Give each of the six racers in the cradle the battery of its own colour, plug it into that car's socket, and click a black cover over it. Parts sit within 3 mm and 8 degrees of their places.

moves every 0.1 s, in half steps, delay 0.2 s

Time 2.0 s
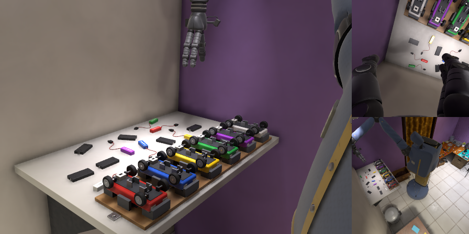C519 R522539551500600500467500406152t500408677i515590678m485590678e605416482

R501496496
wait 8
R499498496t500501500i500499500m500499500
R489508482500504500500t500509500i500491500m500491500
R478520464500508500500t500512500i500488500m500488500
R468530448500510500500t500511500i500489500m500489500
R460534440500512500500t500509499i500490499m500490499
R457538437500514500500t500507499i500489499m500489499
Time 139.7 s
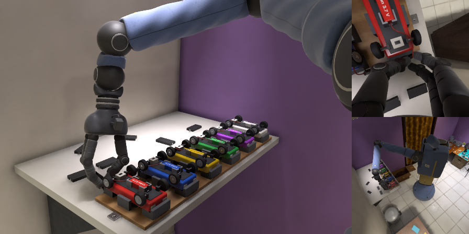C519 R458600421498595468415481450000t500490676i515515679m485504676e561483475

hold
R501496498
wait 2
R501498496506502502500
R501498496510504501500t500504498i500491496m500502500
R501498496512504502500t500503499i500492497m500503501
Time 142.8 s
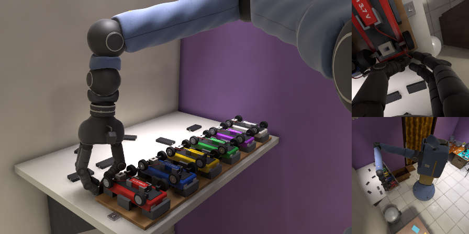C519 R456602419493599491412490454000t500490676i515515679m485507676e554487475

R516426503499488504500t500516492i500480491m500491496e530396476
R524426503498484506500t500511495i500484493m500496498e541388469
R527438506499494504500t500506498i500487495m500501501e540410472
R528458504499508498500e530452484
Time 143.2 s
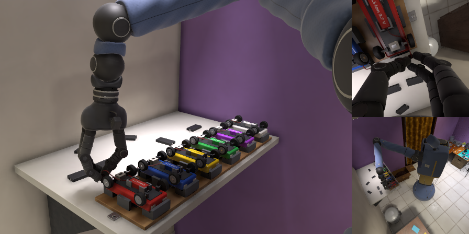C519 R460588420491599490417486446000t500490676i515515679m485503674e560465470

R526482504502522494500t500506498m500501501e512482493
R522500503505530491500i500488495
R516510503504528493500t500508496i500487495
R510518501504520495500t500510496i500486495m500498499
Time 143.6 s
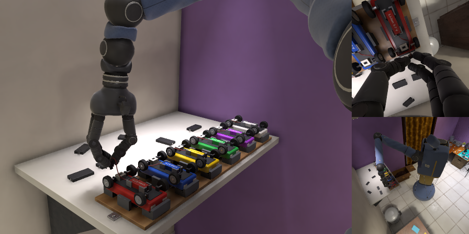C519 R465586421493599492408491461000t500489677i515514679m485504676e563457467

R506512500501510496500t500507497i500488496m500501500
R504504499
Ri500488495m500501500
hold
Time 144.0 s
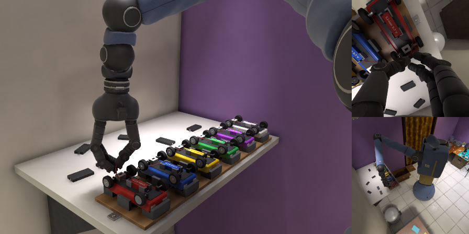C519 R466588422495600493406493467000t500489676i515515679m485504676e561459468

hold
R503500497
R504502493
R507500492
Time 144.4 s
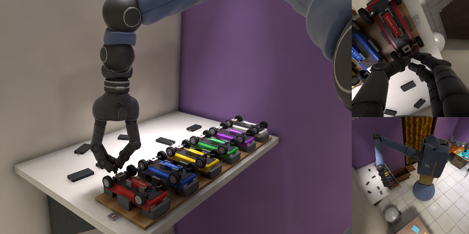C519 R466588421495600493406493467000t500489676i515514679m485505676e561459468

R509498490
R511496491499500502500
R513496491
R511496491
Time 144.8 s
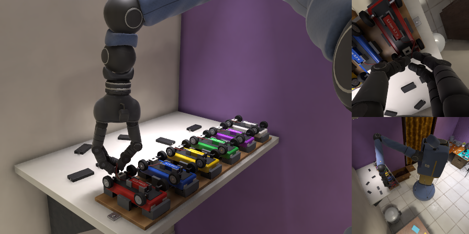C519 R467589420495600493406493467000t500489676i515514679m485505676e562459468

R511498491
R511498491t500508496i500486494m500498499
R508492494t500510496i500485494m500497499
R503488497t500512494i500483493m500495498
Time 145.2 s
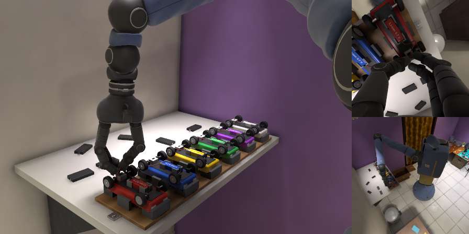C519 R469589419494600493406492467000t500490676i515515679m485505675e564459468

R503486497
R503486497t500506497i500488495m500501500
R503486497t500505498
hold
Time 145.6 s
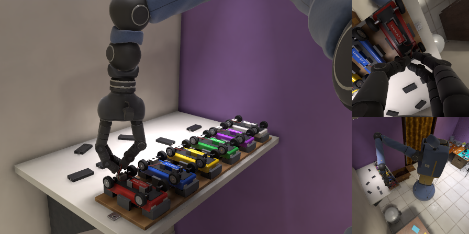C519 R470586418494600493406492467000t500490676i515514679m485504675e565457467

R501494496
hold
hold
R519496487
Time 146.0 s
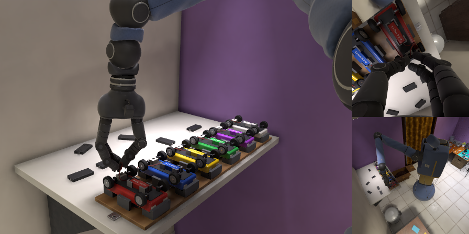C519 R470586418494600493406492467000t500489676i515514679m485504675e565457467

R532496476
R528504477
R517514486
R506514494
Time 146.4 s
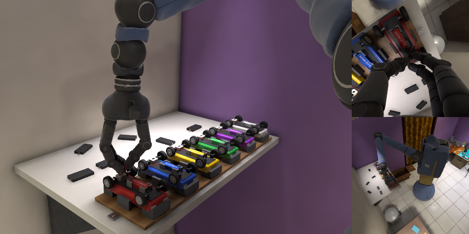C519 R474587414494600493406492467000t500489676i515514679m485504675e567456467

hold
hold
hold
R502496499
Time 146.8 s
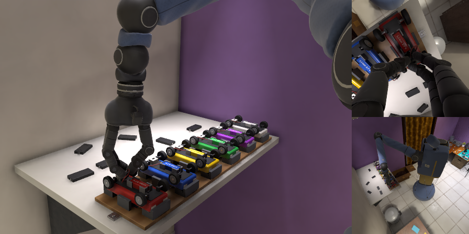C519 R475588414494600493406492467000t500489676i515514679m485504675e566458468

R502500501
R502502501501502498500
R499500502
R494498505
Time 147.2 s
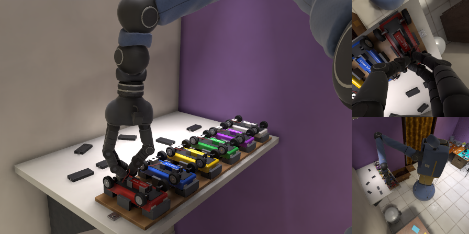C519 R475589415495600493406493468000t500489676i515514679m485504675e566458468

R492498506
R492498506
R493496504
R495492503
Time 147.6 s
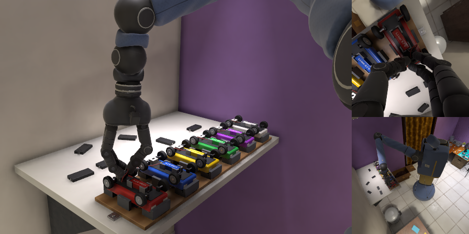C519 R473589416495600493406493468000t500489676i515514679m485504675e565458468

R498488499e503492497
R501486498499500504500
R502486501493500508500
R504488501
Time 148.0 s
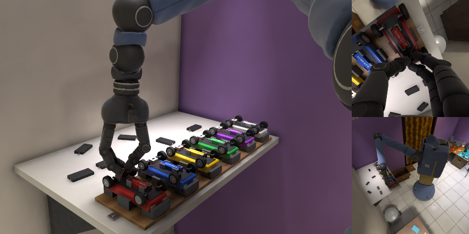C519 R472588417494600493406492468000t500489676i515514679m485504675e566457467

R504492499497500503500
hold
hold
hold
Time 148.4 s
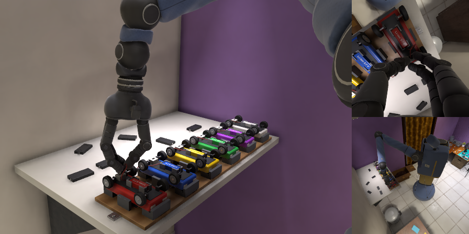C519 R473586417491599490406489468000t500489676i515514679m485504675e570457467

R501500498t500512495i500485494m500496499
R496506499t500514493i500483493m500495498
R496508499
R499508498m500496498
R502508499t500515493i500481492m500495497
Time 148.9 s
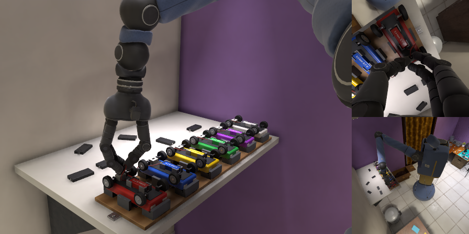C519 R472588417491599490406488468000t500490676i515514679m485503675e569458468

Rt500518492i500478491m500492497
Rt500521489i500476489m500490495
R501506498t500524487i500473487m500488494
Rt500526485i500471486m500486492
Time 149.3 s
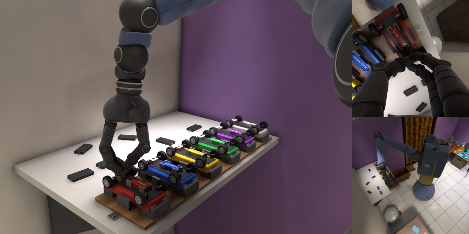C519 R472588417491599490406488468000t500491675i515514679m485502674e569458468

Rt500529483i500468484m500484491
hold
R501502498500500500500
R500496500
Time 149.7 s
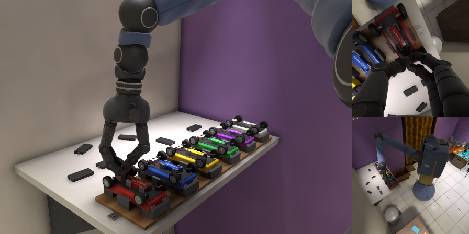C519 R472588417491599489406488468000t500491675i515514678m485500674e569459468

R499496502
R497496503500500500500
R495496503t500523487i500472486m500489494
R493498504t500518491i500476489m500493497
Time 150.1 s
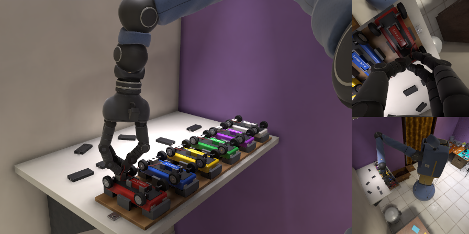C519 R471588417491599489406488468000t500492675i515514679m485500673e569458468

R492500506t500513495i500480492m500497499
R494500505t500515493i500479491m500496498
R495500503t500519490i500476489m500493496
Rt500522488i500474488m500491495
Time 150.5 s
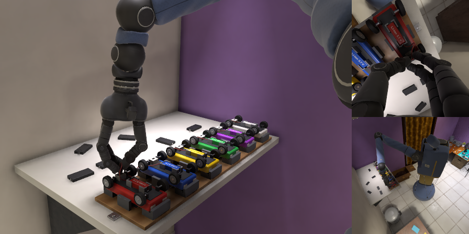C519 R470588419492599489406488468000t500490676i515514679m485501674e568459468

R502498499t500525486i500472486m500488493
R507498496t500528484i500469484m500486492
R508500494t500529483i500468484m500485492
R504502493i500467483
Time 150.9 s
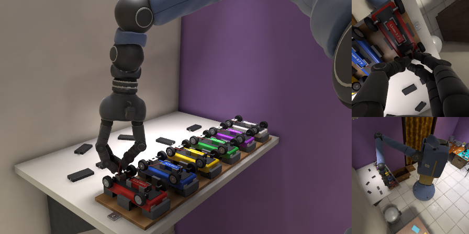C519 R470588419492599489406488468000t500491675i515514679m485500674e569459468

Rm500486492
R503502497
hold
R503502497
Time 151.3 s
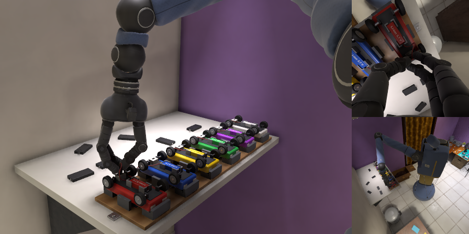C519 R470588418491599489406488468000t500492675i515514679m485500674e569459468

hold
hold
R504506499497500503500
R506508500494500505500
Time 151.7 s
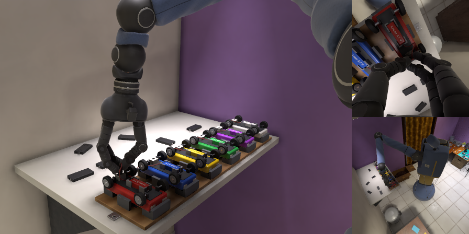C519 R470588418491599489406488468000t500492675i515514679m485500674e569459468

R506508500494500505500
R504512499
R503512497501500498500
R503514497503500497500
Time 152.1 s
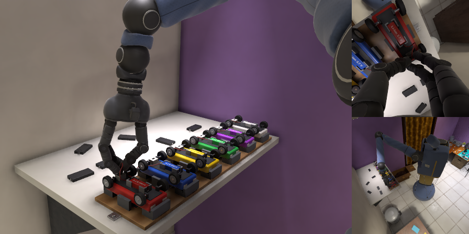C519 R470589419489598485406484468000t500492675i515515679m485500674e573459468

R501516496507500496500t500529482i500469486
R502514494508500494500
R504516495509498492500
R504518495508498494500
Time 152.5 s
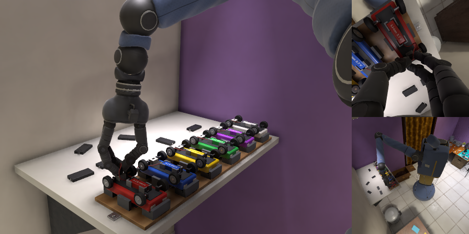C519 R470589419492599489406488468000t500493674i515515679m485500674e569460469

hold
hold
R505514497
R506510495
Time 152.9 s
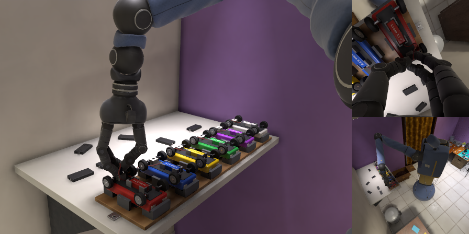C519 R470589419493599491406490467000t500493674i515515679m485500674e566461469

R504504495
R504500495
hold
hold
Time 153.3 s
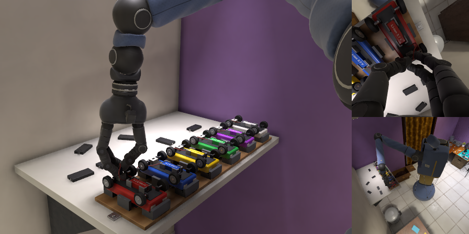C519 R470589418493599492406491467000t500493674i515516679m485500674e566461469

hold
R502498499
R501496498500500500500
hold
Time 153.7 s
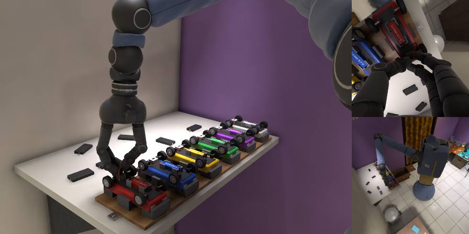C519 R470589418494599492406491467000t500493674i515516680m485500674e566461469

R501500498
Rt500524486i500471486m500489494
Rt500519490i500476489m500493496
Ri500475489
